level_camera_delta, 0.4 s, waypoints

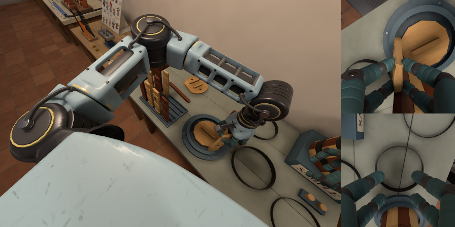R 453 387 26, 0 100 0, -63 0 -77, 35, tips 19 -26 131, 19 26 131, -19 26 131, -19 -26 131. L 216 419 146, 1 100 -1, -22 1 98, 4, tips 18 11 129, 19 -9 130, -19 -9 130, -19 10 130. Base. Head 32 59. Camera 629, 0 86 51, 100 0 0

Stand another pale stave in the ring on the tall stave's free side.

R500500500500500500501t500500500i500500500m500500500r500500500 L500502500500500500510t500507500i500493500m500492500r500507500 B500500500
